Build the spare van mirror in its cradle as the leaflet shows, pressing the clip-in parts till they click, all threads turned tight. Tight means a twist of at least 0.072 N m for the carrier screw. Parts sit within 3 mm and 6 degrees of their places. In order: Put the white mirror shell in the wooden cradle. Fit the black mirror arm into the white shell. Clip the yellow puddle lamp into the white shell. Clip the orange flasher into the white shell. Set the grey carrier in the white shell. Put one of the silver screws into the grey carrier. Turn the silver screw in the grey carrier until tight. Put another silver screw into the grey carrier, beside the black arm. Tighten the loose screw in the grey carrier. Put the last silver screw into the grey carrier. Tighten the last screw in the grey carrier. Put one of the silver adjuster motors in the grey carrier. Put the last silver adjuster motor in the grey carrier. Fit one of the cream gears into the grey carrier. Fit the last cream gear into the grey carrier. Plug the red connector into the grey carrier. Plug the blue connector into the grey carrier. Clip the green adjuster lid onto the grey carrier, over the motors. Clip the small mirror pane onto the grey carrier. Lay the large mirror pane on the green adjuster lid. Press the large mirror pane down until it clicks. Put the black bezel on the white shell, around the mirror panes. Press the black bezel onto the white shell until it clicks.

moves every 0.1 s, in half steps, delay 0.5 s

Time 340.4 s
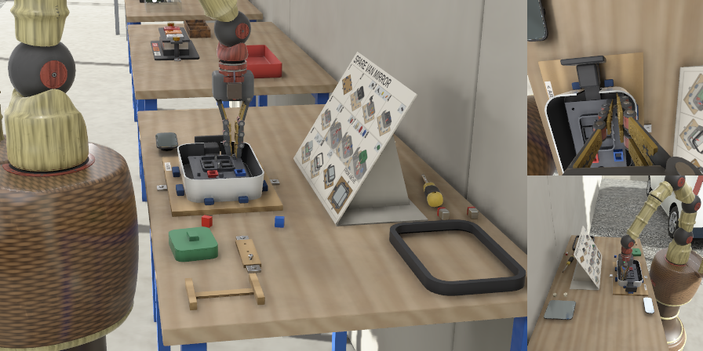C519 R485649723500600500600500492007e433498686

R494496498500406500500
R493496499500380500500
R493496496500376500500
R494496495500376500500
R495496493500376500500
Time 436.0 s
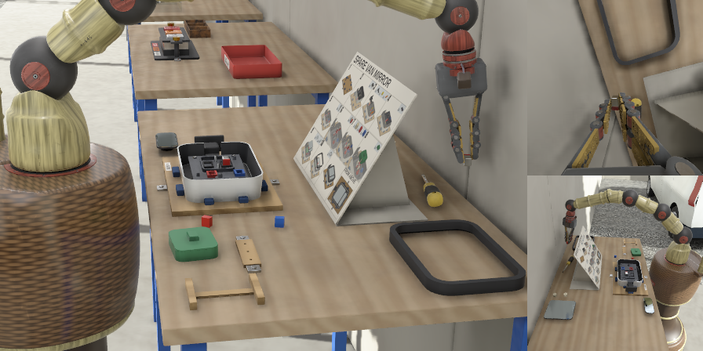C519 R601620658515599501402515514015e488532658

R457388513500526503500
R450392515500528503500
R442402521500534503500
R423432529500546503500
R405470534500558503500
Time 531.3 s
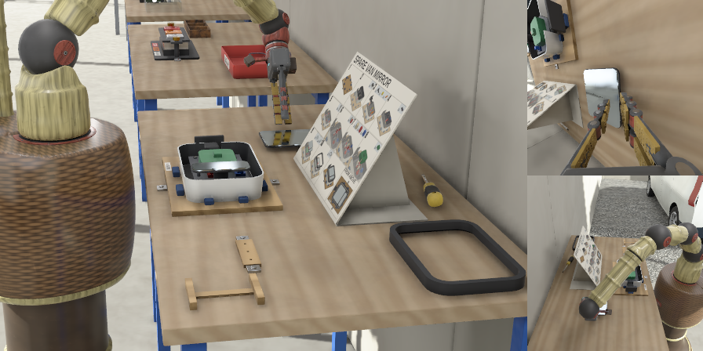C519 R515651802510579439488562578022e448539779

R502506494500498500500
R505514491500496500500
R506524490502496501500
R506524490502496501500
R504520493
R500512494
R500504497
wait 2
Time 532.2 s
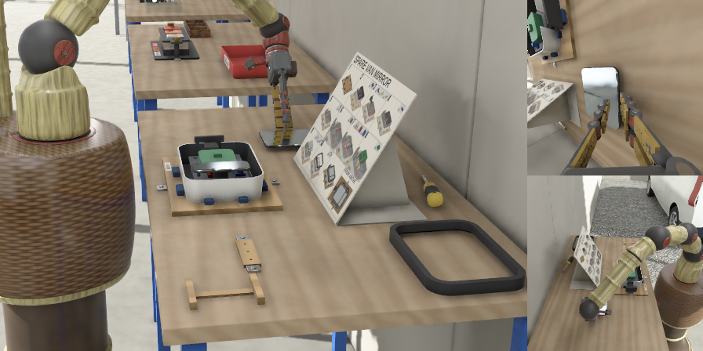C519 R516655801511579440486561578022e449541779

R499500492
R500500487
R502500483
R500500482
R500500482
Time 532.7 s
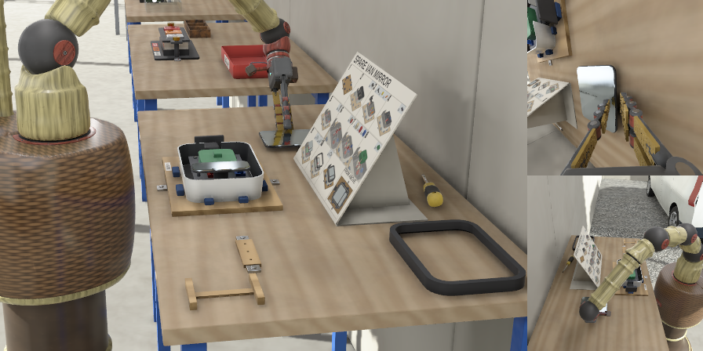C519 R517657801511579440485562577021e450542779

R499500483500500500479
hold
R499500492
hold
hold
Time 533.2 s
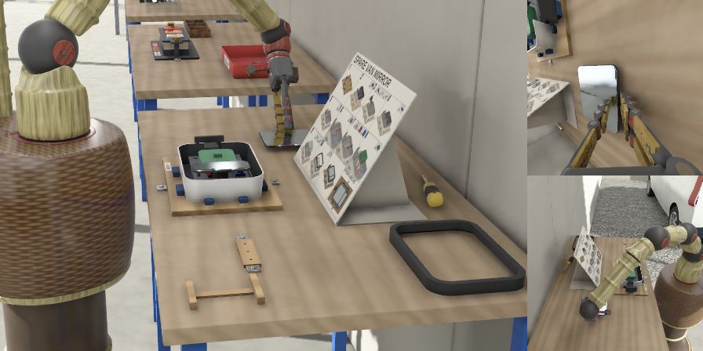C519 R517657799511579440485561578022e450541777

hold
hold
hold
hold
hold
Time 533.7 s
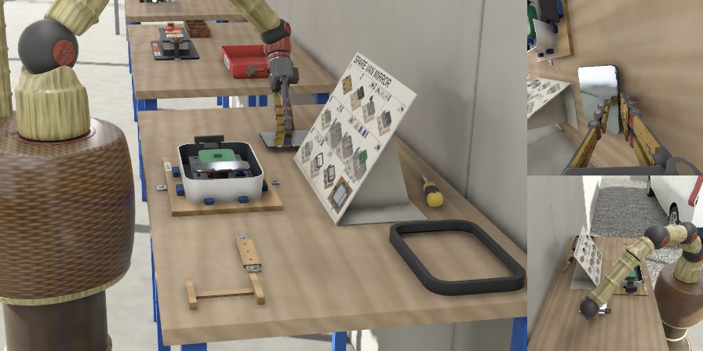C519 R517658797511579440485561578017e450541777

R500496497
R498486496
R500476494
R499464492
R501456490
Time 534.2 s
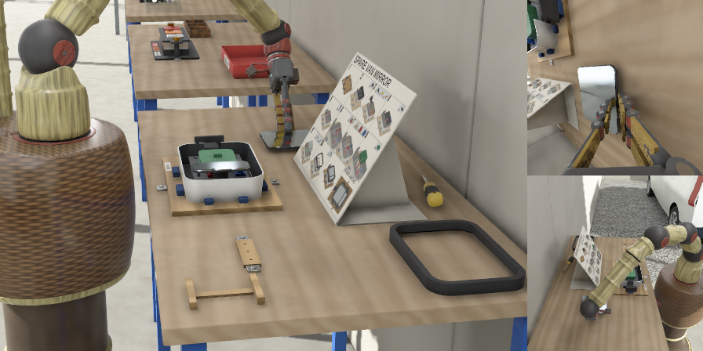C519 R517657797512578439485562577013e450541777

R502448486
R503444481
R504440477
R505438473
R506438468507500501500
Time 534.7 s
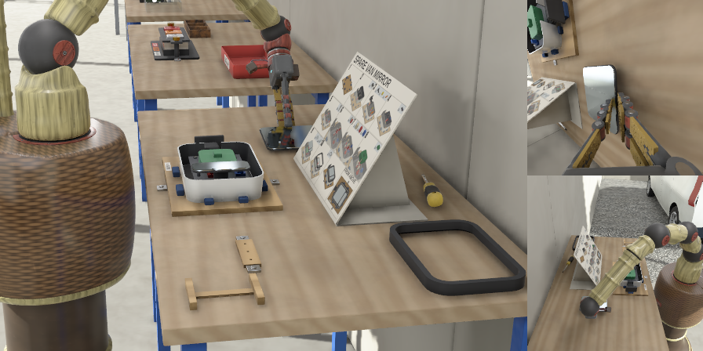C519 R517653796512578439485562577010e449537775

R504442464516500503500
R505446460530500505500
R505452457540500508500
R507460458545500509500
R507470461545500509500
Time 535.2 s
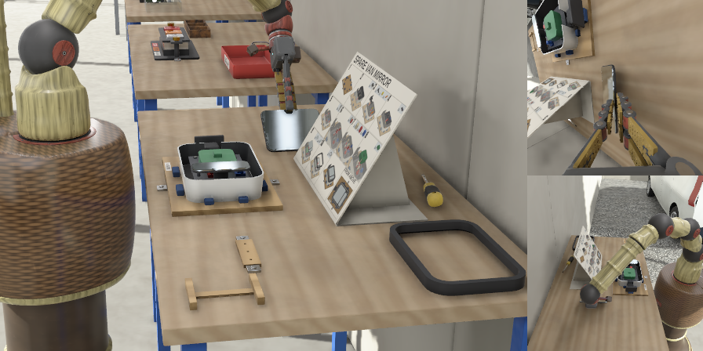C519 R519637791511580441485560579006e446526768

R505482470536500507500
R503490479526500507500
R501500490513500503500
R501506496
hold
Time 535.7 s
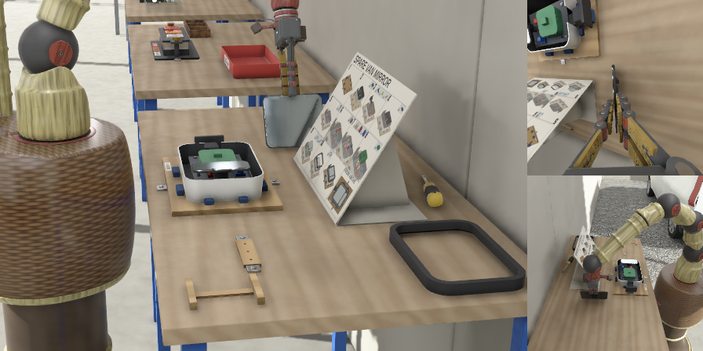C519 R520628782507594467482533592005e441509748

hold
hold
hold
R498500496
R500504497
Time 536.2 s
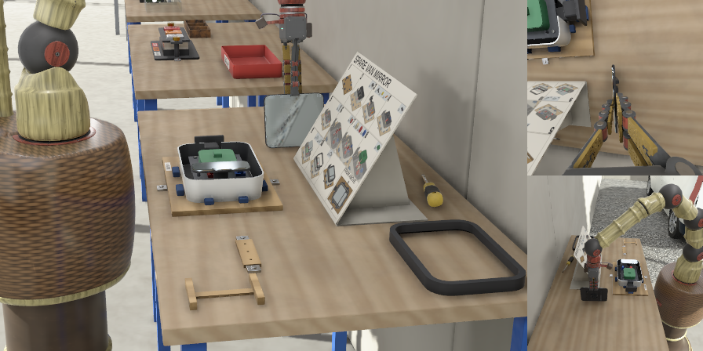C519 R521628778503598483481517597005e441506743

hold
hold
hold
R498504496500500500510
R498504496500500500507
hold
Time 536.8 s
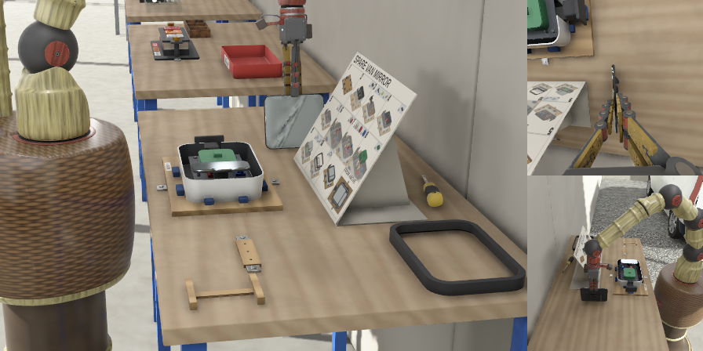C519 R521628778503598483481518597005e441506743

R498504496
hold
hold
R498496496
R500502494
R500504494500500500487
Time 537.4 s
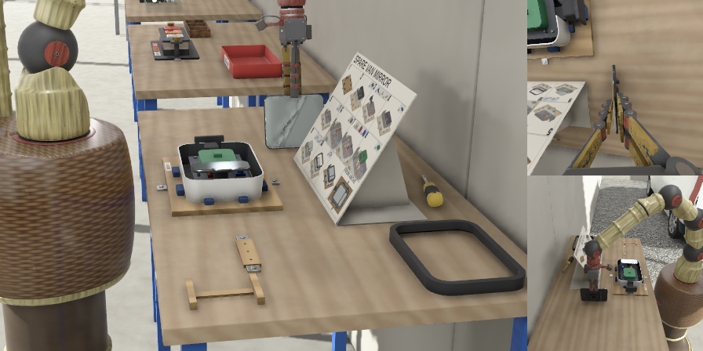C519 R521629778503598482481518597015e441507743

hold
hold
hold
hold
hold
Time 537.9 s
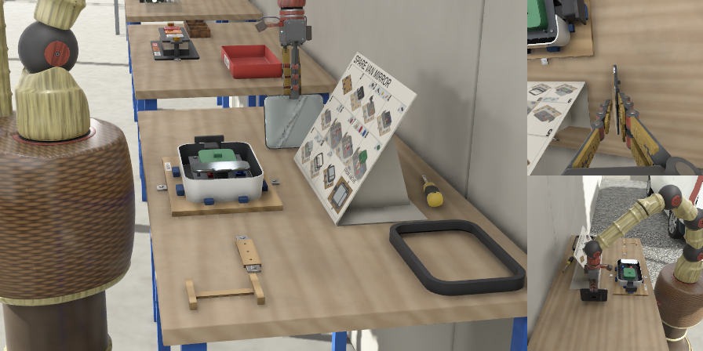C519 R521629778503598483481518597012e441507743

hold
hold
hold
hold
R500484497
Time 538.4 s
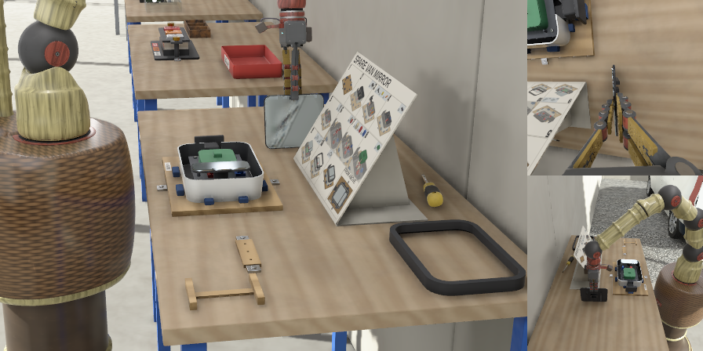C519 R521630778503598482481518597005e441507743

R497466497
R490434497
R477410493
R449404488
R424418485
R408440481
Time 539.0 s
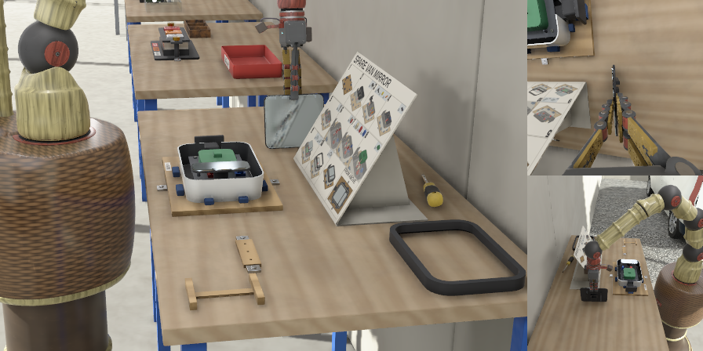C519 R521628778503598482481518597005e440506742

R409458483
R428476486
R454486489
R480494493
hold
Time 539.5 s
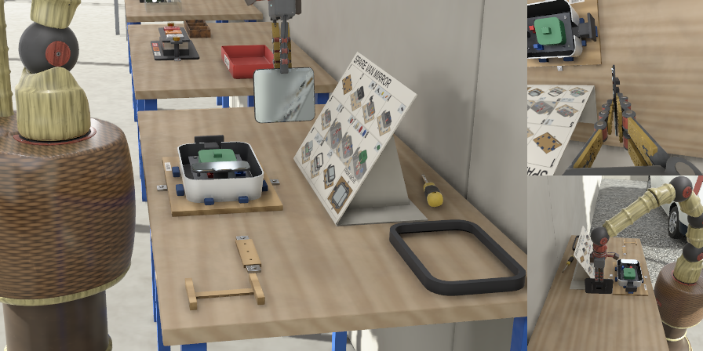C519 R509609776504598483481518597005e424494735

hold
hold
hold
B497496500
B492490500
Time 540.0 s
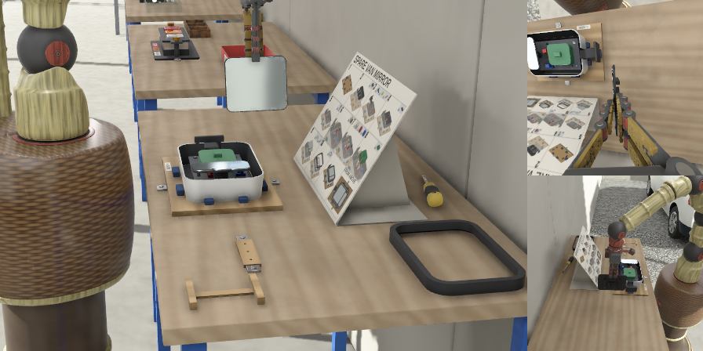C519 R496605773504598483481518597005e417491731

B486482500
R498494490 B481475500
B476468500
B472462500
B468457500
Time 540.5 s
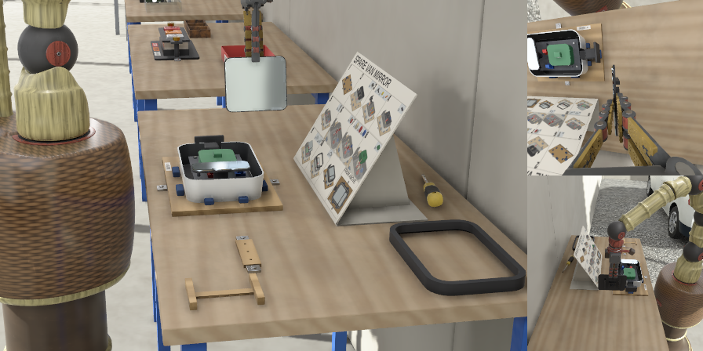C519 R496605773503598482481518597005e416490729

B465453501
B462451501
B461449500
B461449500
B462450500
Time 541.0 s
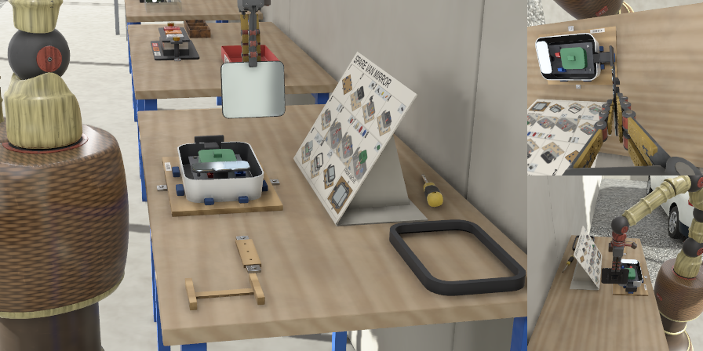C519 R494605750503598483481518597005e414490707

B464452500
B466455500
B469460500
B473465500
B479471500
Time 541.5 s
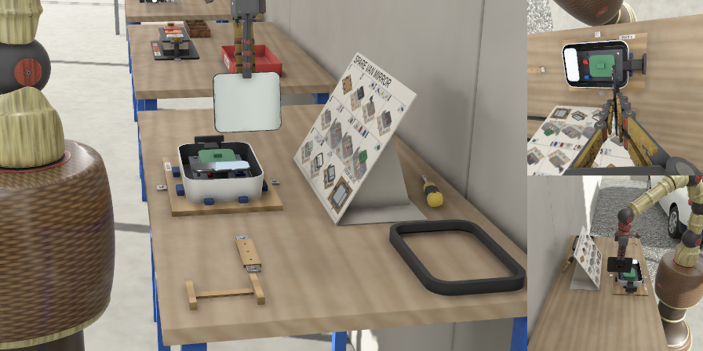C519 R492605722504598483481518597005e412490676

B484478500
B489486500
hold
hold
hold
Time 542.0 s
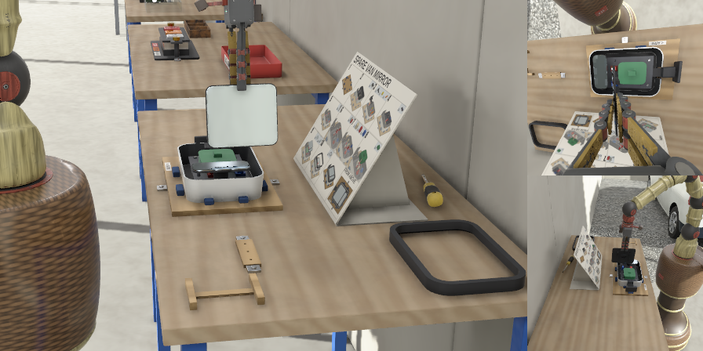C519 R490605695503598483481517597005e410491651

hold
hold
hold
hold
hold
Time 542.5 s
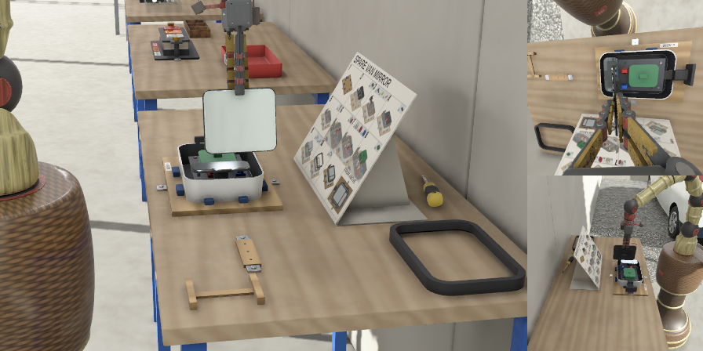C519 R490605690503598482481518597005e410491647

hold
R497484497498498499500
R495474496496496499500
R487480500489484498500
R482498503478472495500
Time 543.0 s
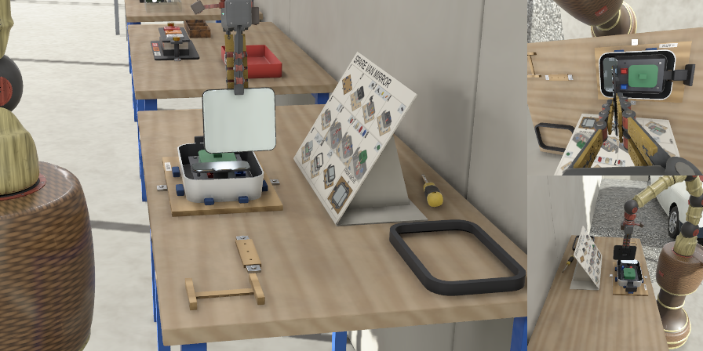C519 R489605690504598483481518597005e410490647

R474516506471462488500
R469524508468458485500
R465528507467454483500
R467526508467454480500
R468528507469454478500
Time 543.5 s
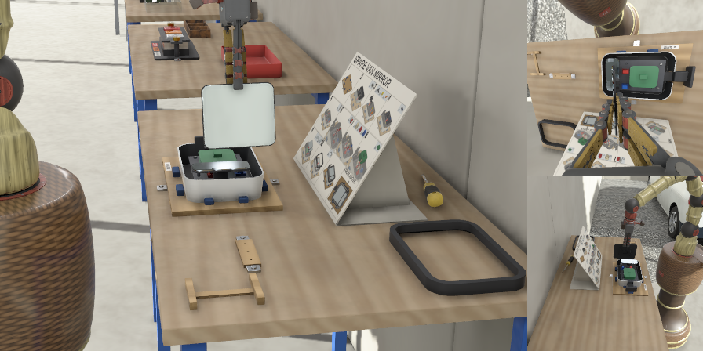C519 R488602690506597478474523594005e408490648

R469528508471454475500
R469528508475454474500
R469526508477454472500
R468526507478454470500
R468526510481454467500
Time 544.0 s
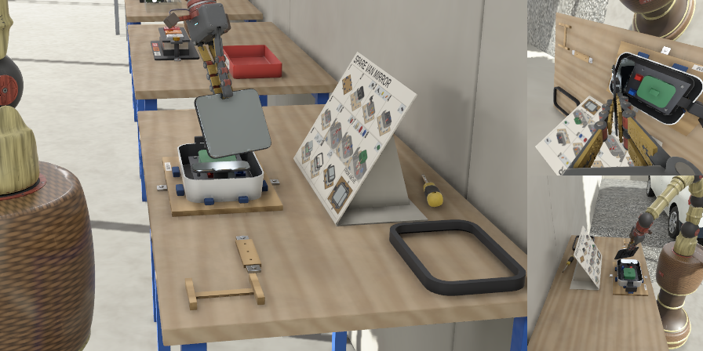C519 R480609693533584458449554567005e401492655

R468528510485454466500
R470528511486456464500
R470528511489456464500
R470526511493454462500
R468526510496454462500
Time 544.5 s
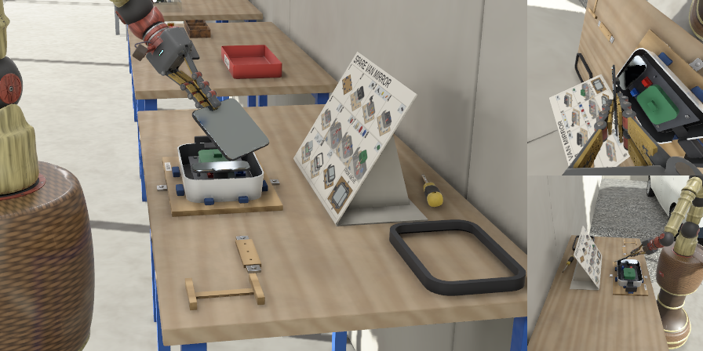C519 R473617695569562463446579530005e393496659

R469526508499456465500
R475526508502464470500
R482524506502474476500
R487522502502484486500
R493520499
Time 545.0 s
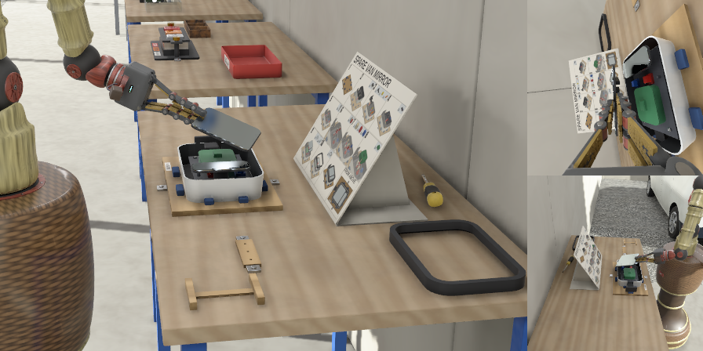C519 R464625700596528496472596502005e388508667

R498512496501498498500
R501508496
hold
R500498497
hold
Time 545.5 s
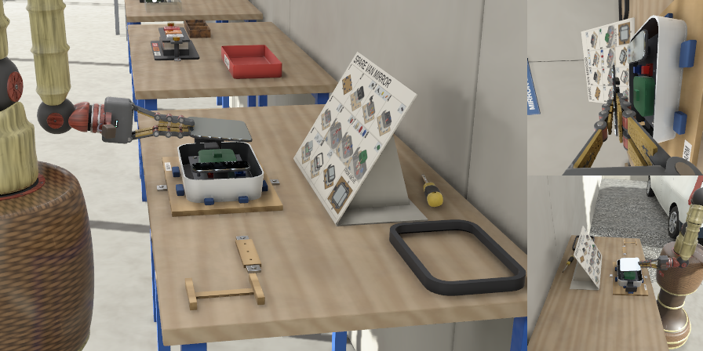C519 R459632702598512517489599498005e388521676

hold
hold
R500496497500500497500
hold
hold
hold
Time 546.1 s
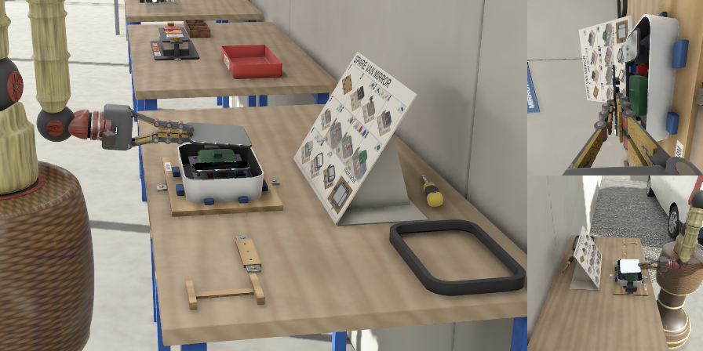C519 R459634701598512517489599498005e389522677

R498506499
R498516499
R497526500
R497528500
R498524499
R500516497501498498500
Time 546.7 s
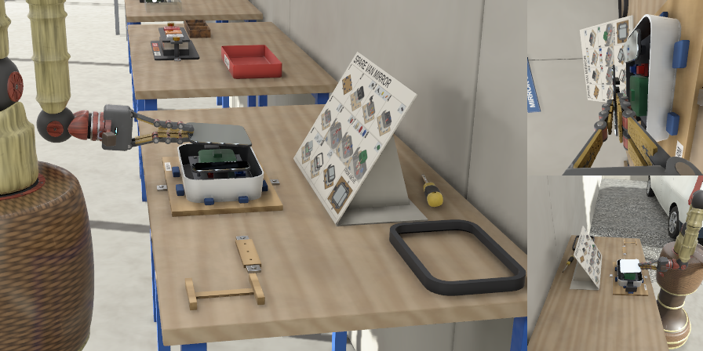C519 R460634701598511517489599498005e389523677

R498508496
R498504496
hold
hold
hold
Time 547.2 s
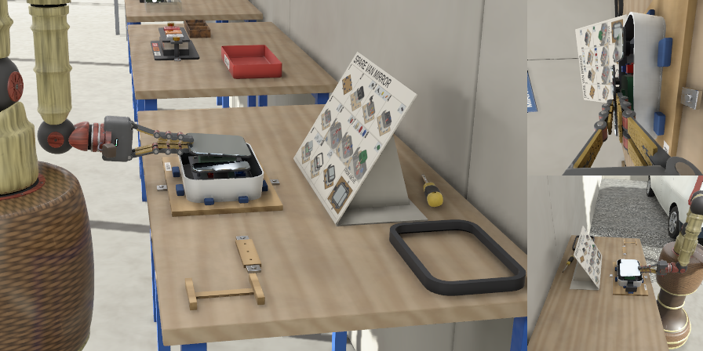C519 R459641702598510517490599498005e390530682

R500498497500500500510
R500498497500500500507
hold
hold
hold
hold
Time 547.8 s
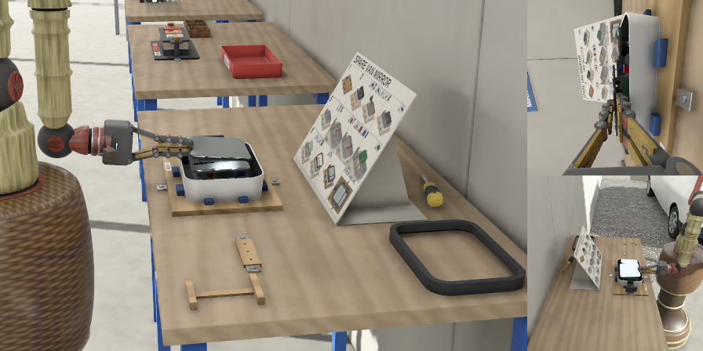C519 R459642702598510517490599498005e390531683

hold
R494496498
R490494497
R485496495
R484498494
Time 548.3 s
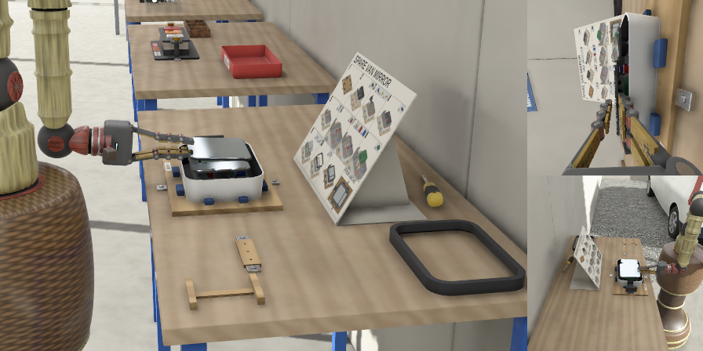C519 R459642702598510517490599498013e390531683

R485500495
R487500494
R487498494
R485498495
R490498497
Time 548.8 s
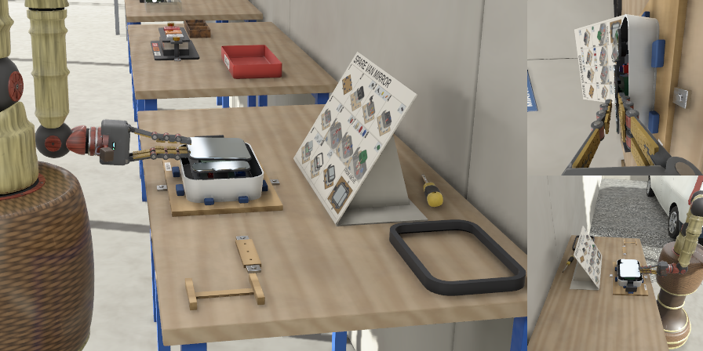C519 R457642702598510517490599498013e388531683

R495498496
hold
hold
R500488497499500507517
R500480497497500519500
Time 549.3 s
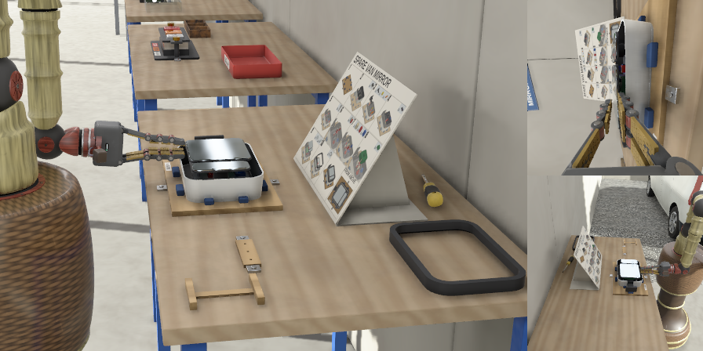C519 R453643701598510517490599498013e385531684

R507466498494502537500
R517462499490502552500
R530464502489502562500
R541474504488502566500
R547478506488502569500
R546478508490500567500
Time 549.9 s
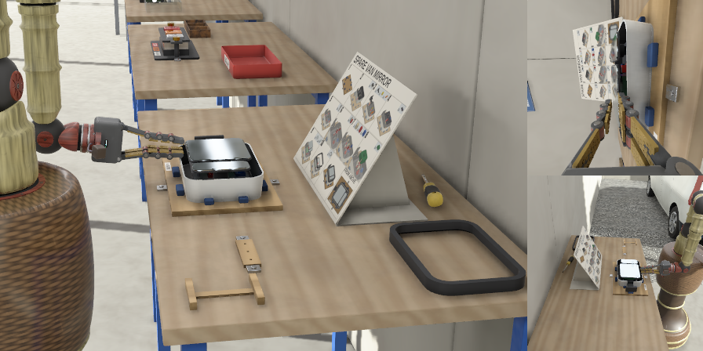C519 R454640701596523517477597496016e385520676

R536480507493498554500
R526484507495498540500
R519490503494500532500
R520488501494500529500
R520492501495500527500
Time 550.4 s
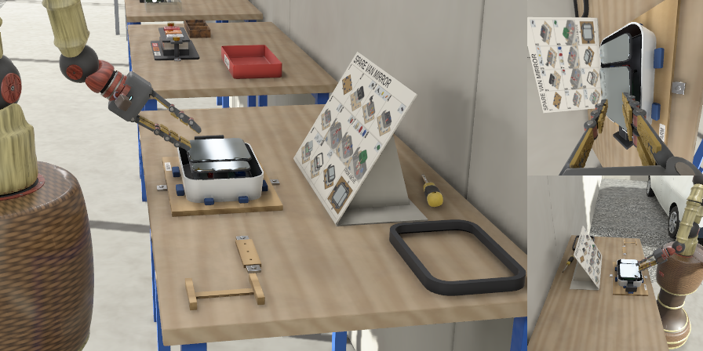C519 R464633702568573510428569488030e392492649

R520498501495500527500
R518504500495500527500
R516508500496500529500
R513508500495500530500
R513514500495500533500
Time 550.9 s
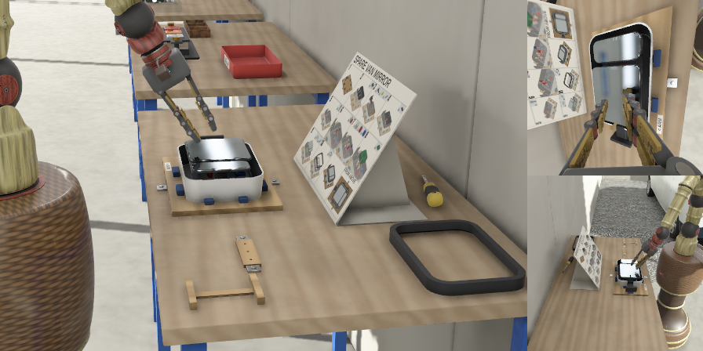C519 R471631703542590507411543485030e400484651

R514522502496500536500
R511526502497498531500
R507522501497498521500
R501514498498500511500
R498510496
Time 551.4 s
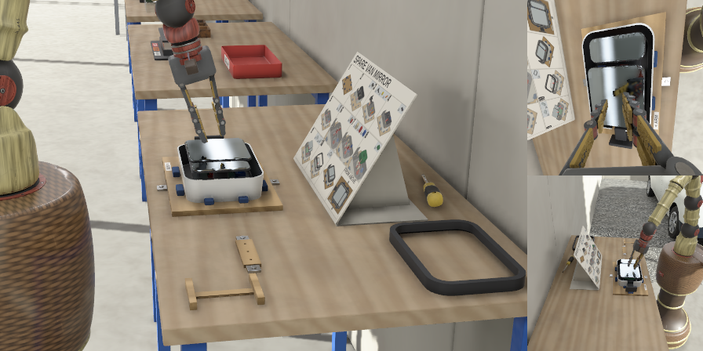C519 R475634704517598502403517484030e411487655

R498504496
hold
R500502497
hold
hold
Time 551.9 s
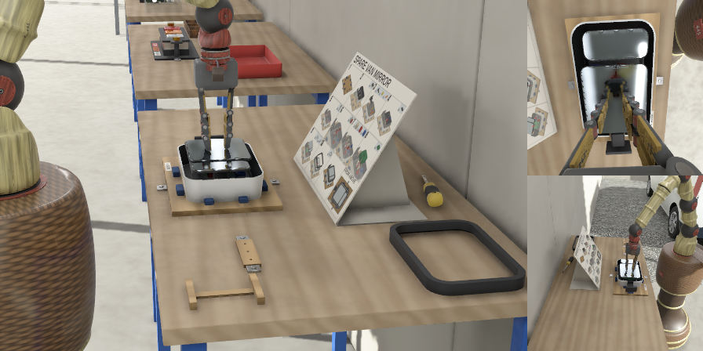C519 R477639705500600500401500483030e421492660

R500508497
R498516496
R498524496
R498534496
R498536496
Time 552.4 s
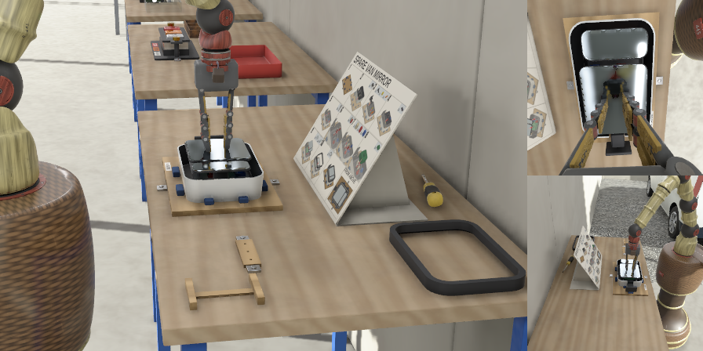C519 R477639705500600500401500483030e422493660

hold
R500528497
R498520496
R498512496
R498504496
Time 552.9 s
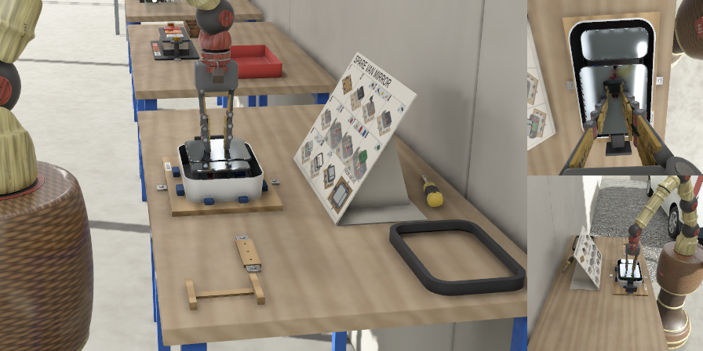C519 R477640705500600500401500484031e423493661

R498500496
hold
hold
R500488494
R505476488
